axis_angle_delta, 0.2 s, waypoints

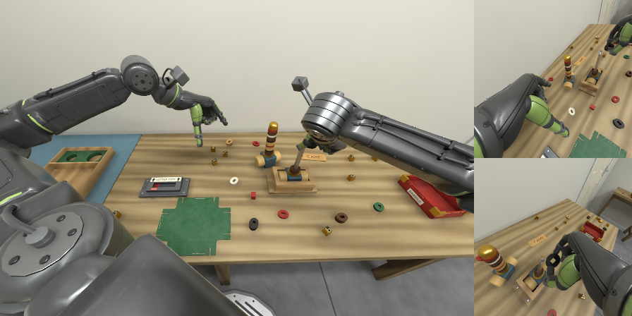R 531 83 210, 21 33 -92, 84 -55 -1, 18, tips 17 23 107, 17 68 108, 6 45 65, -10 42 58, -22 41 53. L 401 337 237, 0 -39 -92, -100 0 0, 72, tips 15 12 123, 15 -106 124, 6 -44 74, -10 -40 66, -21 -39 59. Base. Head 34 45. Camera 89 47 552, 59 39 -71, 55 -83 0

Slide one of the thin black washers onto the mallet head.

right position: 1.1 1.9 -0.4; rotation: 0.03 -0.07 1.00 2.1; gripper: 0.3; thumb: -0.1 0.1 -0.1; index: 0.1 -0.5 -0.2; middle: 0.0 -0.1 0.0; ring: 0.0 0.0 -0.1; little: 0.0 0.0 0.0
left position: 0.0 0.0 0.0; rotation: 1.00 -0.02 0.05 0.3; gripper: 7.2; thumb: 0.0 0.0 0.0; index: 0.0 0.0 0.0; middle: 0.0 0.0 0.0; ring: 0.0 0.0 0.0; little: 0.0 0.0 0.0
base: 0.0 0.0 -0.1
head: -1.0 0.1
